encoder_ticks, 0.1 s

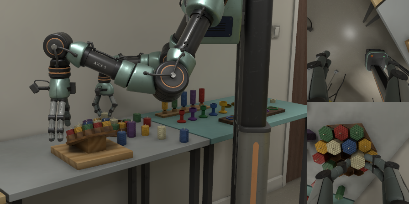R joints 16 26 69 25 -87 7, 488 -441 83, 0 0 -100, 96 -28 0, 29, tips 0 -23 145, 12 23 146, -12 23 146. L joints 20 31 93 32 -113 92, 497 410 249, 0 0 -100, 0 -100 0, 126, tips 0 75 145, 12 -74 147, -12 -74 147. Torso joints 882. Base. Camera 206 1664 608, 3 -98 -22, -100 -3 1
2230,2345,2831,2333,1060,2130,29,0,-23,145,12,23,146,-12,23,146,2280,2403,3107,2411,763,3092,126,0,75,145,12,-74,147,-12,-74,147,882,0,0,2048

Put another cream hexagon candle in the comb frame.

2235,2335,2798,2323,1088,2120,14,0,-13,142,12,15,144,-12,15,144,2280,2403,3107,2411,763,3092,126,0,75,145,12,-74,147,-12,-74,147,882,0,0,2048
